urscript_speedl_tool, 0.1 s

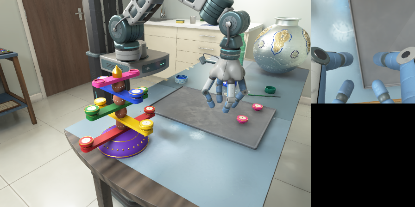R 229 330 660, 0 100 0, 100 0 1, 52, tips 0 -35 157, 35 0 157, 0 35 158, -36 0 158. Base. Camera 458, 0 45 89, 100 1 0

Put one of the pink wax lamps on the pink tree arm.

speedl(in_tool([0.147, 0.217, 0.039, 0.01, -0.01, 0.07]), a=5)
rq_move(173)
set_thumb([0.000, 0.000, 0.000])
set_index([0.000, 0.000, 0.000])
set_middle([0.000, 0.000, 0.000])
set_ring([0.000, 0.000, 0.000])
set_base([0.000, 0.000, 0.00])
